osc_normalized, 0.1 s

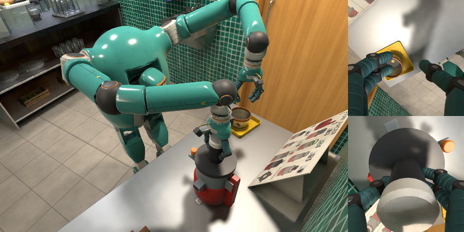R 551 -19 247, 0 1 -100, -96 30 0, 43, tips 0 -30 145, 12 30 146, -12 30 146. L 466 250 282, -1 0 -100, -56 -83 0, 40, tips 0 29 145, 12 -28 147, -12 -28 147. Base. Camera 827 -401 802, -60 46 -65, 64 76 -6

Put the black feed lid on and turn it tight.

[0.001, -0.005, -0.003, 0.002, 0.001, -0.266, 0.56, 0.000, 0.000, 0.000, 0.000, 0.000, 0.000, 0.000, 0.000, 0.000, 0.000, 0.000, 0.000, 0.000, 0.000, 0.000, 0.36, 0.000, 0.000, 0.000, 0.000, 0.000, 0.000, 0.000, 0.000, 0.000, 0.000, 0.000, 0.000]
